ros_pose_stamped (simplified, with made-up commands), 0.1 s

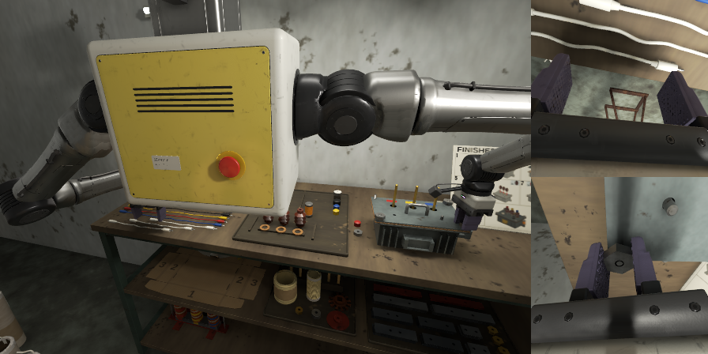R 331 -617 125, 0 0 -100, 99 17 0, 27. L 311 441 61, 0 0 -100, 0 -100 0, 94. Base. Camera -451 -207 573, 90 22 -38, 22 -97 -4
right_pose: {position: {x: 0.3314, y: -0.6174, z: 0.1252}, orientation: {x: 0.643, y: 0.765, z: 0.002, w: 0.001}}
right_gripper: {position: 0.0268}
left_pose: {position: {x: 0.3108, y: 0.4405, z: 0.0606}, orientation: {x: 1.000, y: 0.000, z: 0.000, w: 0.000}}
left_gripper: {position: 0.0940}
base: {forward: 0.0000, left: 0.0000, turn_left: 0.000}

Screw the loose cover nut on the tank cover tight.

right_pose: {position: {x: 0.3314, y: -0.6174, z: 0.1262}, orientation: {x: 0.815, y: 0.580, z: 0.002, w: 0.001}}
right_gripper: {position: 0.0000}
left_pose: {position: {x: 0.3109, y: 0.4405, z: 0.0606}, orientation: {x: 1.000, y: 0.000, z: 0.000, w: 0.000}}
